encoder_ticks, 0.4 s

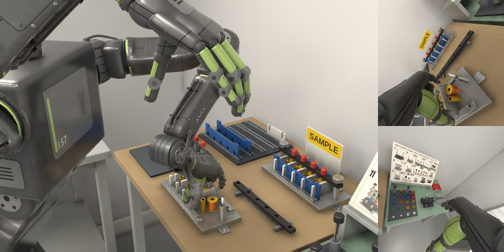R joints 131 51 -81 103 -85 101 -127, 425 -221 1334, 0 0 -100, 100 0 0, 96, tips 15 -12 123, 21 106 124, 4 106 125, -13 107 122, -28 104 102. L joints 96 18 -126 125 71 -105 147, 334 184 910, -19 32 -93, -73 -68 -9, 61, tips 14 5 125, 15 -97 126, 6 -45 64, -10 -42 58, -22 -41 52. Torso joints 467. Base. Camera 563 -725 1542, -25 87 -43, 96 27 -3
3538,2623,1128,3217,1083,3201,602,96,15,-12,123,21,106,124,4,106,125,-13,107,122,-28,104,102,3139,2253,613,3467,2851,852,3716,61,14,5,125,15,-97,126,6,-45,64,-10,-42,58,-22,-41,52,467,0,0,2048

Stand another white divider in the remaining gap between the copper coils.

3538,2624,1129,3218,1083,3201,603,96,15,-12,123,21,106,124,4,106,125,-13,107,122,-28,104,102,3142,2281,616,3461,2846,883,3675,46,15,1,126,15,-90,127,6,-45,64,-10,-41,58,-21,-40,52,467,0,0,2048
